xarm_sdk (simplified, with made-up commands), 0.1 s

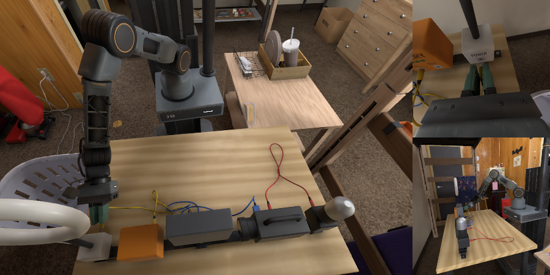R 590 -278 76, 86 -5 -51, -6 -100 0, 10. Base. Camera 785 2 667, -59 11 -80, 18 98 0
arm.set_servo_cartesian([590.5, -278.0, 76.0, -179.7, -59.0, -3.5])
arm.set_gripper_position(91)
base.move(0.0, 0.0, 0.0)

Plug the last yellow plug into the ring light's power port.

arm.set_servo_cartesian([591.5, -278.0, 77.0, -179.6, -58.8, -3.7])
arm.set_gripper_position(0)
